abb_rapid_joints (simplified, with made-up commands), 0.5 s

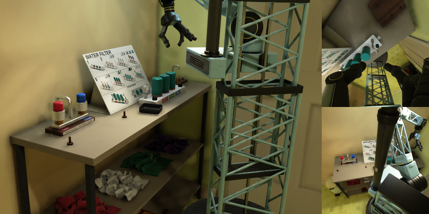R joints -65 53 -71 105 -136 -76 -118, 612 161 1133, -23 -11 -97, 10 -99 9, 49, tips 0 -37 176, 30 125 157, 0 35 178, -30 123 159. Torso joints 637. Camera -1373 762 1400, 92 -25 -30, -25 -97 3
MoveAbsJ [-64.7,53.5,-71.4,104.8,-135.7,-75.7,-118.1], v10, fine, tool0;
g_MoveTo 48.7;
Set_thumb [0.0,-37.4,175.8];
Set_index [30.3,124.9,156.7];
Set_middle [0.0,34.6,177.9];
Set_ring [-30.3,122.6,158.9];
Set_torso [637.1];

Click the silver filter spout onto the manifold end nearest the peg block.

Stop;
